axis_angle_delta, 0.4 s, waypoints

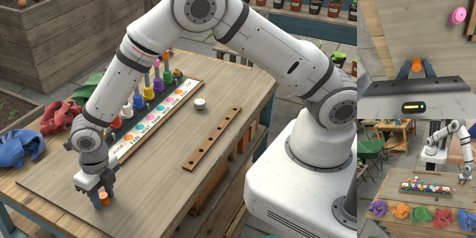R 454 399 28, 0 0 -100, 12 -99 0, 37. Base. Camera -104 746 752, 51 -61 -61, -78 -62 -4

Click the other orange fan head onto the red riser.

position: 0.0 0.0 0.0; gripper: 0.1
base: 0.0 0.0 0.0
